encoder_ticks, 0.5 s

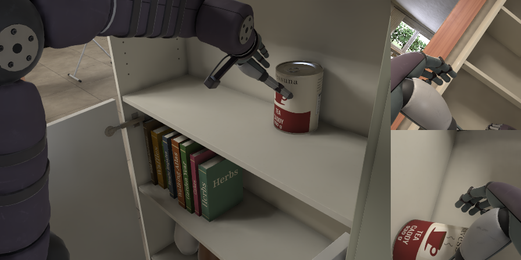R joints 47 -14 20 109 -3 20 -71, 480 -575 453, 28 -65 -71, 92 39 0, 114, tips 15 -24 137, 21 109 141, 4 109 141, -13 110 136, -28 111 118. L joints 4 1 1 105 91 66 -46, 501 55 601, -13 -99 -4, -90 14 -42, 114, tips 15 24 137, 21 -109 141, 4 -109 141, -13 -110 136, -28 -111 118. Torso joints 530. Camera -274 -501 753, 87 12 -48, 10 -99 -7
2578,1891,2272,3288,2013,2274,1240,114,15,-24,137,21,109,141,4,109,141,-13,110,136,-28,111,118,2097,2063,2065,3237,3085,2804,1528,114,15,24,137,21,-109,141,4,-109,141,-13,-110,136,-28,-111,118,530

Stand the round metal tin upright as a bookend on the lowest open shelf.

2533,1970,2182,3212,2074,2275,1131,114,15,-24,137,21,109,141,4,109,141,-13,110,136,-28,111,118,2097,2063,2065,3237,3085,2804,1528,114,15,24,137,21,-109,141,4,-109,141,-13,-110,136,-28,-111,118,530
